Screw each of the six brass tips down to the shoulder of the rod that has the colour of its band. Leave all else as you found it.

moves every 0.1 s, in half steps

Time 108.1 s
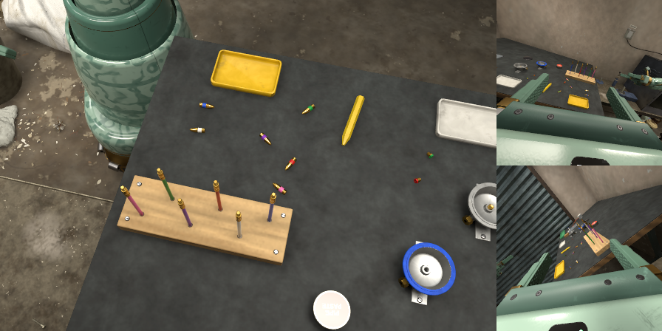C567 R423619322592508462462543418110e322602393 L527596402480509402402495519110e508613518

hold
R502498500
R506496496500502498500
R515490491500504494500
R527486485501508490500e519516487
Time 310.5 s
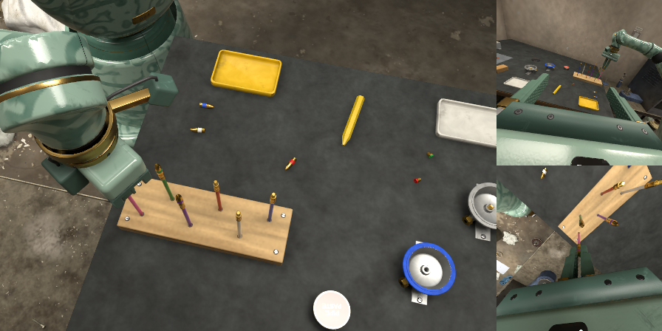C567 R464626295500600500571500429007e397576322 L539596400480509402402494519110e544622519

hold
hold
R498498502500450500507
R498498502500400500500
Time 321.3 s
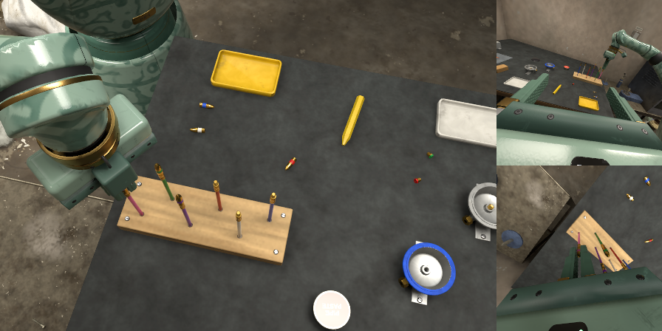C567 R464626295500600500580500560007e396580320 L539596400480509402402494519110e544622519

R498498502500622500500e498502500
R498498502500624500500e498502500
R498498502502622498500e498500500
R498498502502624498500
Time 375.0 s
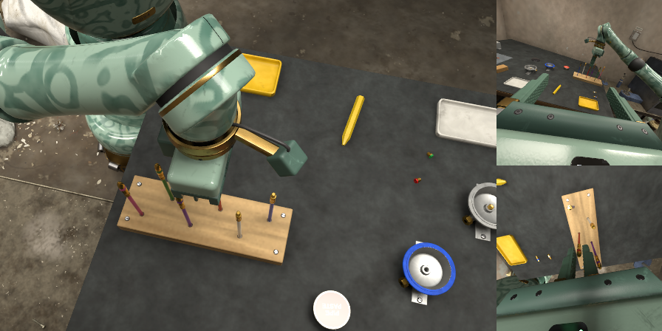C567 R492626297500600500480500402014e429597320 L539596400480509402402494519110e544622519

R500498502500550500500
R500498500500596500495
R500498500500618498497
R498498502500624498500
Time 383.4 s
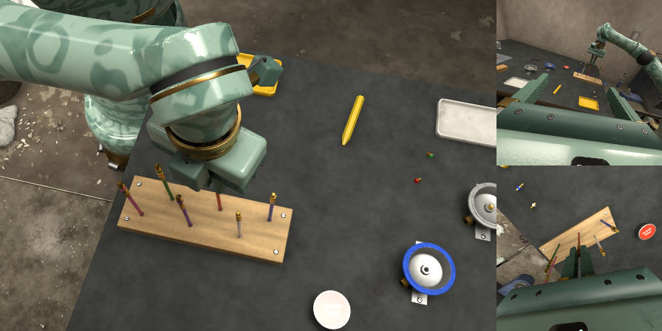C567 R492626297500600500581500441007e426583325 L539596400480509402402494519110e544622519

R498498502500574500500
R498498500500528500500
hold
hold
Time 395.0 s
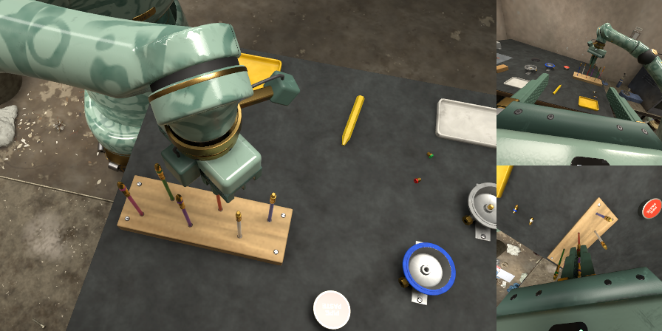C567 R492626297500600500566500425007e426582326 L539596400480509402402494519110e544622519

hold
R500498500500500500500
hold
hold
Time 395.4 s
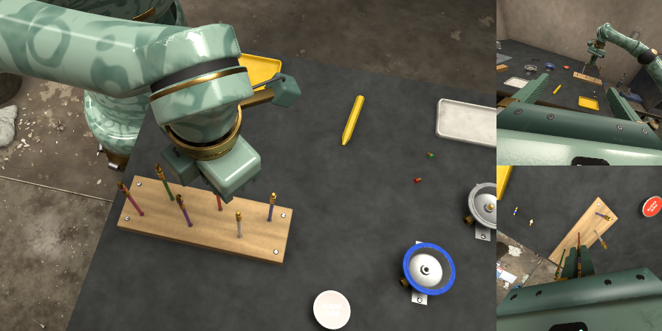C567 R492626297500600500566500424007e427582326 L539596400480509402402494519110e544622519

R500500500500450500507
R500500500500400500500
R498498500500378500500
R498498502498376500500
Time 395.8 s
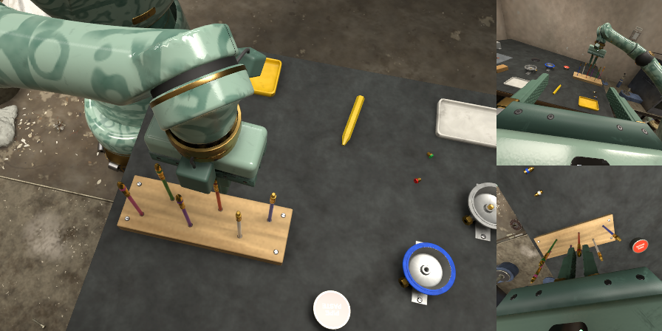C567 R492626296500600500599500483014e426585324 L539596400480509402402494519110e544622519

R500498502498378500500
R500500502500378502500
R500500500500376502500
R500500502500376500500
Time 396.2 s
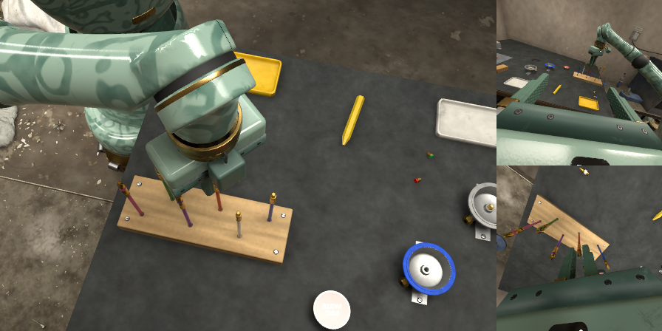C567 R492626296500600500575500566014e427591322 L539596400480509402402494519110e544622519

R498498502498376500500
R498500502498376502500
R498500500498378502500
R500500500500378500500e508516498
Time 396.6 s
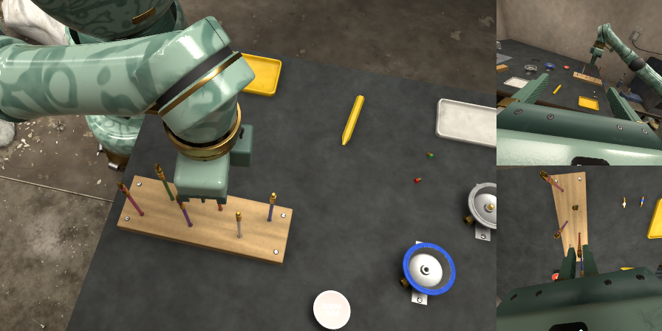C567 R492626296500600500496500600014e429597320 L539596400480509402402494519110e544622519

R500498500500376500500e500504502
R498498502498376502500e500500502
R498498502498376502500e498500502
R500500500498378500500e502500498
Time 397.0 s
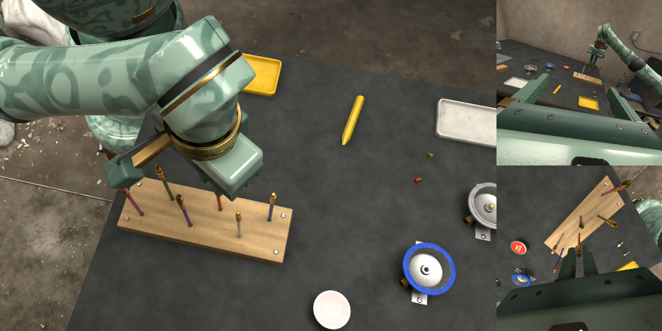C567 R492626297500600500419500559014e429597320 L539596400480509402402494519110e544622519

R500500500500376500500e500500500
R498498502500376500500e498500500
R498496502498378500500e502500498
R500498500498376500500e500502500
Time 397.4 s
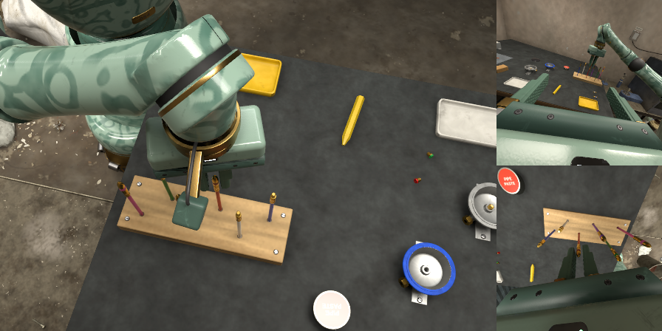C567 R492626297500600500403500474014e429597320 L539596400480509402402494519110e544622519

R500502500498376500500e498500498
R500498502500378500500e500500500
R498498502500376500500e500500500
R500500500500384500500e500500500
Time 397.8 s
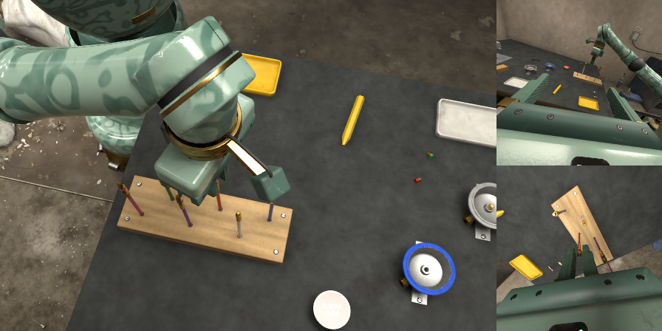C567 R492626297500600500459500409014e429598320 L539596400480509402402494519110e544622519

R498498500498426500500
R498498502498470500500
hold
hold
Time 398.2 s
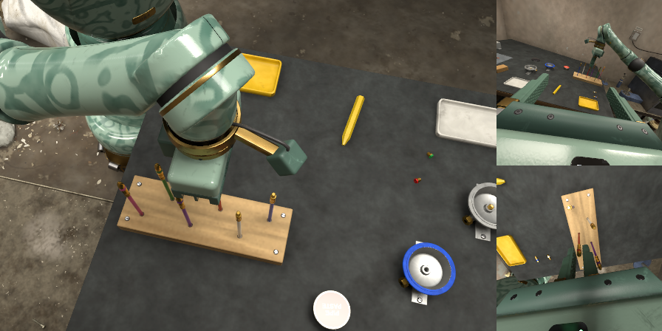C567 R492626297500600499481499402014e429598320 L539596400480509402402494519110e544622519

R500498500502550500495
R500498500502600498500
R500498500502624498497
R500498500502624498500
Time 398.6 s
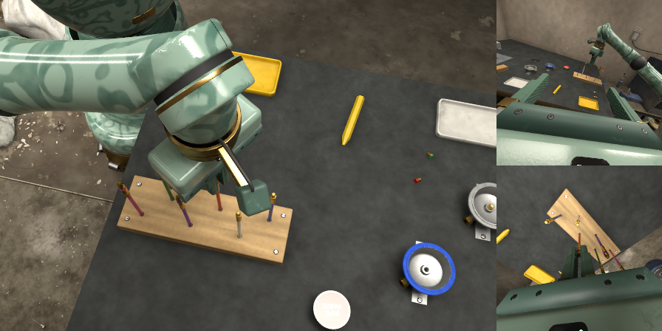C567 R492626297501600501423501436007e428594321 L539596400480509402402494519110e544622519

R500498500500622500500
R500498500500624500500
R500498500500626500500e493466514
R500498500500622498500
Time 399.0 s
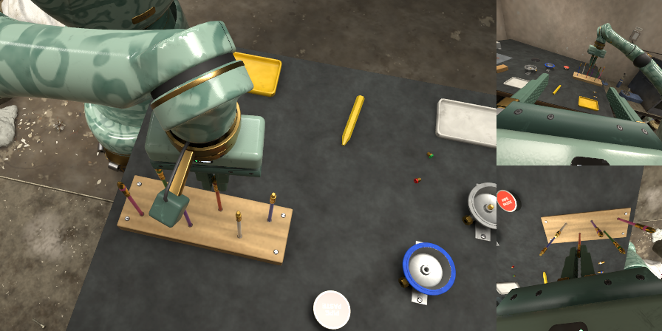C567 R492626297501600500402501520007e426588322 L539596400480509402402494519110e544622519

R500498500500624500500e495482510
R500498498502624500500e502494504
R500498500502622498500e502498498
R500498498500622498500e498498500
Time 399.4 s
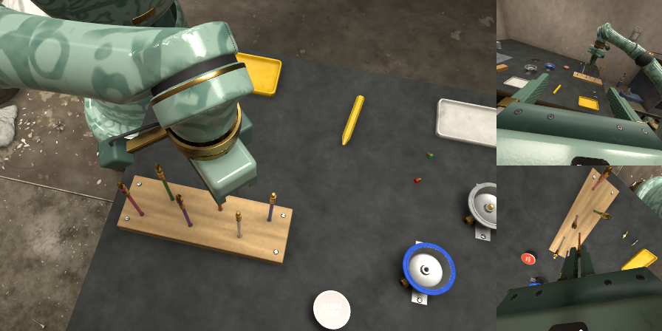C567 R492627297500600500454500589007e426586324 L539596400480509402402494519110e544623519

R500500498500622498500e498498500
R500500498500626500500e502498502
R500500498500624498500e502500498
R500500498500622498500e500500498
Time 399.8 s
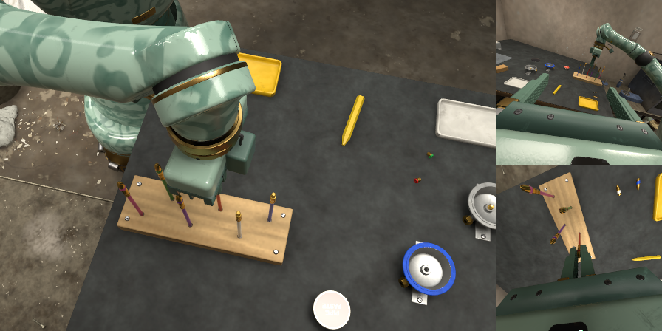C567 R492627297500600499540501591007e426585324 L539596400480509402402494519110e544622519

R500500498500624498500e500502498
R500500498500626498500e500502498
R500500498500624498500e500502498
R500500498500624498500e500506498
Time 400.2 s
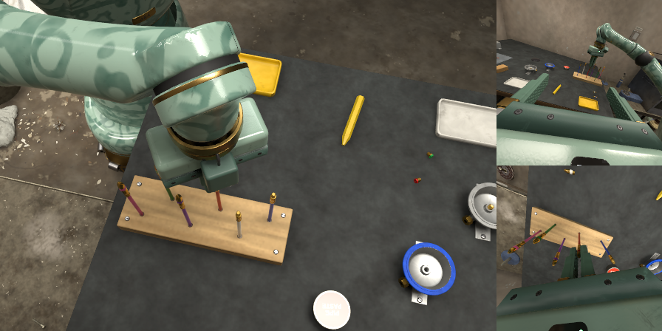C567 R492627297499600500597501525007e427585324 L539596400480509402402494519110e544622519

R500500498500624498500e500504496
R500500498500624498500
R498500498500624498500
R498500498500614498500
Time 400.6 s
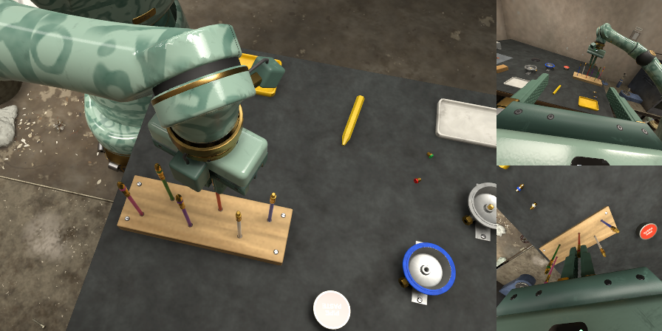C567 R492627297499600500580501440007e427584325 L539596400480509402402494519110e544623519

R500500498500574500500
R500500498500528500500
hold
hold
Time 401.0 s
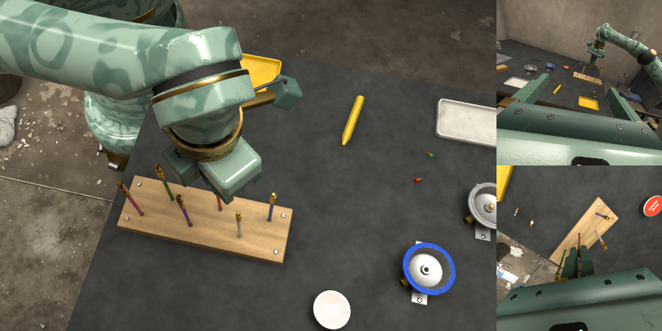C567 R492627297499600501565501424007e427582326 L539596400480509402402494519110e544623519

R498500498498448500507
R498500498498398500500
R500500500500378500500
R500498502500374500500
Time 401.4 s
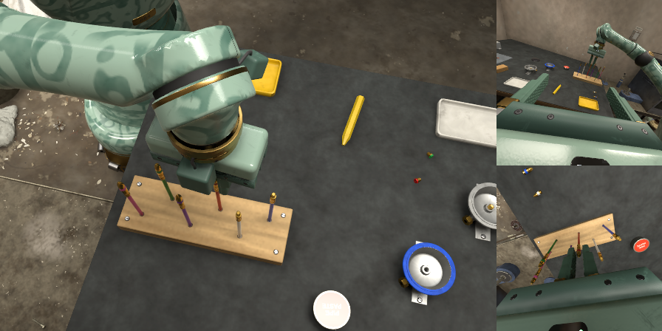C567 R492627296500600500598500482014e427586324 L539596400480509402402494519110e544623519

R500498502500374500500
R498498500498378502500
R498500500498378502500
R500500502500376502500
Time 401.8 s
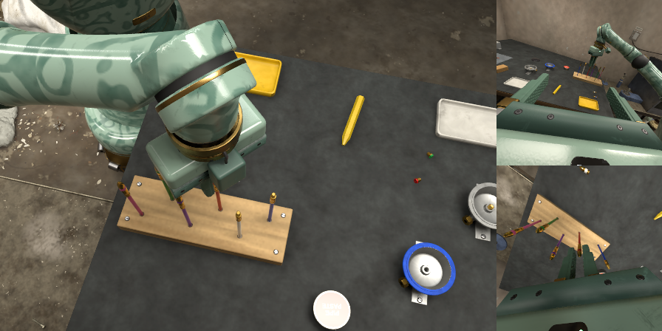C567 R492627296500600500576501565014e427591321 L539596400480509402402494519110e544623519

R500500502500376500500
R500500502500376500500
R498498500498376500500
R500498502498378502500e502514502
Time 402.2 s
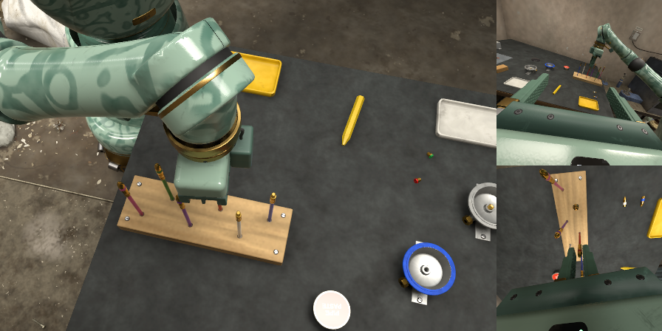C567 R492627296501600500496500600014e429597320 L539596400480509402402494519110e544623519

R500500502498378502500e502504502
R498498502498376500500e502500498
R498502500500378500500e498504498
R500500498498376500500e502500498
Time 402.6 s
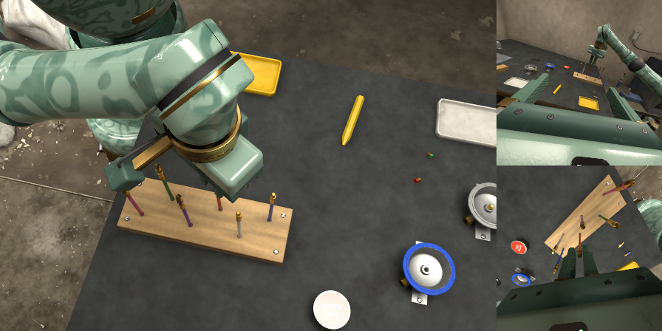C567 R492627296500600500420500559014e429598320 L539596400480509402402494519110e544622519

R500496502498378500500e502498500
R500498502498376500500e500500500
R498498500498376500500e502500498
R498498502500374500500e502500500
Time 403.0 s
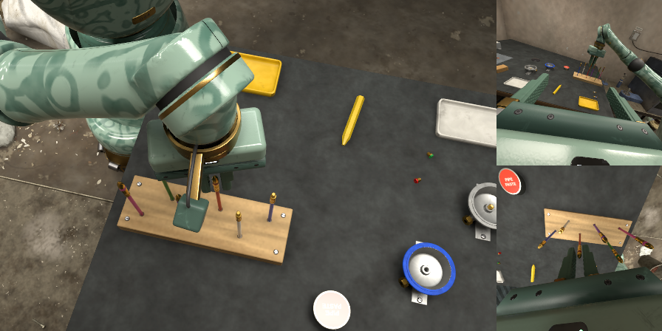C567 R492627296501600500403501475014e429598320 L539596400480509402402494519110e544622519

R498498502500376502500e502498502
R500498502498376500500e502498500
R500498500498376500500e500500502
R498500500498384500500e498500500
